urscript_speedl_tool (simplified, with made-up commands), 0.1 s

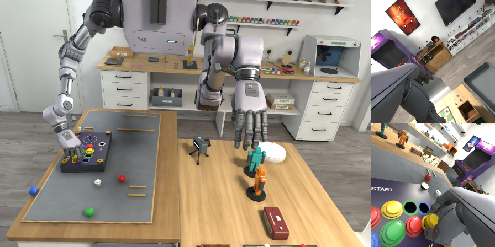R -451 774 1008, 3 100 -4, 78 -5 -62, 26, tips 14 25 124, 22 66 126, 5 66 125, -12 43 56, -28 40 50. L 165 361 619, 0 100 0, -1 0 100, 96, tips 15 12 123, 26 -105 124, 5 -106 125, -16 -106 122, -40 -102 103. Base. Camera 1723, 3 48 87, 100 -7 0

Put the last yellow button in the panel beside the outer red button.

right: speedl(in_tool([0.000, 0.000, 0.000, 0.00, 0.00, 0.00]), a=5)
right: rq_move(174)
right: set_thumb([0.000, -0.020, -0.001])
right: set_index([0.000, 0.021, 0.000])
right: set_middle([0.000, 0.026, -0.004])
right: set_ring([0.000, 0.000, 0.000])
right: set_little([0.000, 0.000, 0.000])
left: speedl(in_tool([0.000, 0.000, 0.000, 0.00, 0.00, 0.00]), a=5)
left: rq_move(0)
left: set_thumb([0.000, 0.000, 0.000])
left: set_index([0.000, 0.000, 0.000])
left: set_middle([0.000, 0.000, 0.000])
left: set_ring([0.000, 0.000, 0.000])
left: set_little([0.000, 0.000, 0.000])
set_base([0.000, 0.000, 0.00])
